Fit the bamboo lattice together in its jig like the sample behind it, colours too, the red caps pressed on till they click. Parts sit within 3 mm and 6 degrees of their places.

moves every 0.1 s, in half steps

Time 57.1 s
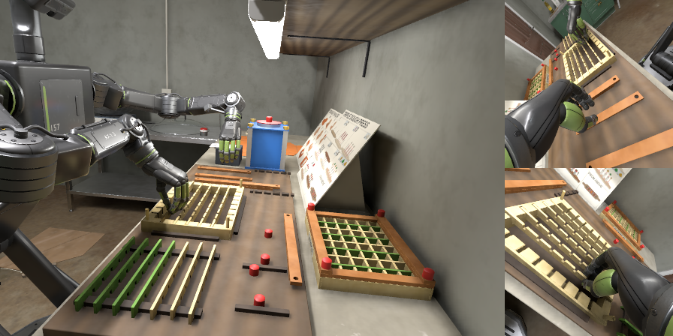C516 R453582440500600503600499509000t515539624i521555626m504553625r487550622l473551610e416533359 L480570528501600499507501600017t515469624i521437626m505437626r487437621l473434609e417533577

hold
R498498499
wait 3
R498502499t499504499i500496499r500499500e502496501
R498506499t500499500i500499500m500499500r500499500e502496501
R498506499t500498500i500502500m500503500r500502500l500502500
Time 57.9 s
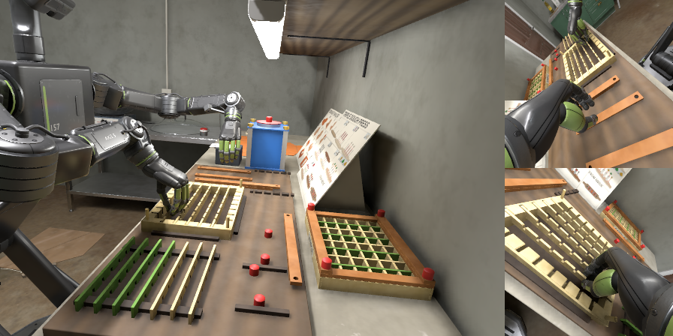C516 R453582440501600503600499509001t515537624i521555626m504552625r487549622l473551610e417533359 L480570528501600499507501600017t515469624i521437626m505437626r487437621l473434609e417533577

Rt500497500i500505500m500506501r500505500l500505500
R497488498t500494500i500509500m500511501r500513500l499512500
R498472499t500493500i500507500m500514502l500512500
R501470498t500497500i500503500m500510501r500508500l500508500
R498478499m500502500
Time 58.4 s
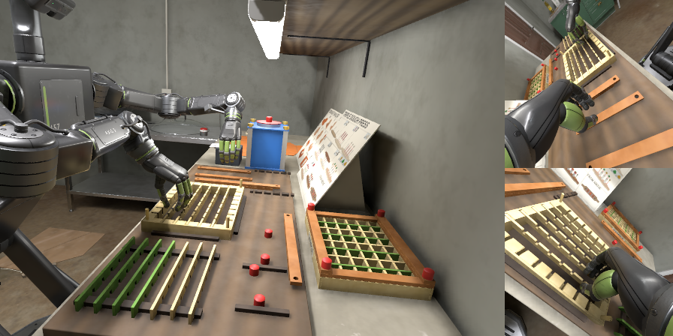C516 R454578440501600503600499509019t515530624i521563626m504565625r487562622l472564610e417531359 L480570528500600499507501600017t515469624i521437626m505437626r487437621l473434609e417533577

R496486499
R497488498m500498500
hold
hold
hold
hold
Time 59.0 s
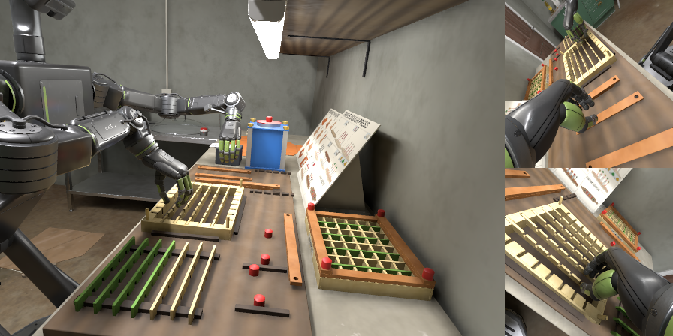C516 R453576440500600503600499509017t515531624i521563626m504563625r487563622l472565610e417530359 L480570528500600499507501600017t515469624i521437626m505437626r487437621l473434609e417533577

hold
Rt500496501i500506501m500496497r500499499
Rt499483502i498520502m501485485r501489493l502495498
Rt500468501i496534500m502482468r502477474l506480487
Rt500464498i495534497m502487459r503478455l507475470
Rt501474497i496522496m501496471r501491457l504482457
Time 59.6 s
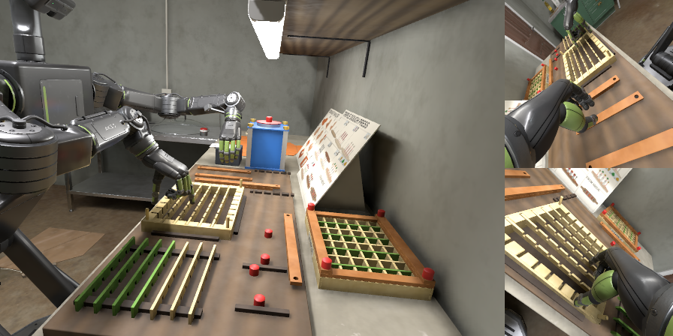C516 R453576440500600503600499509061t515496625i517601625m506543585r490538583l479540586e417530359 L480570528500600499507501600017t515469624i521437626m505437626r487437621l473434609e417533577

Rm500499486l500495467
Rm500499494r500501493l500500485
Rm500500495r500500498l500501496
R497496498t500510501i500495501r500500497l500500497
R499486489500502500500t500516501i500489501
